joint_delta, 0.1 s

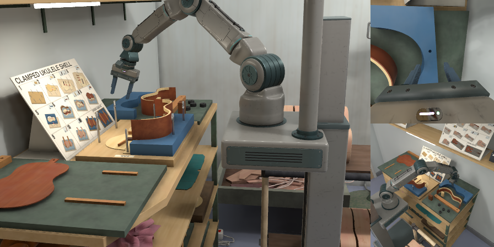R joints 40 49 17 76 -5 41 63, 666 -312 971, 32 0 -95, 95 -1 32, 59. Torso joints 564. Base. Camera 33 1357 1346, 20 -94 -28, -98 -20 -4

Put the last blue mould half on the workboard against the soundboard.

R482558467365481647495537 B500500500
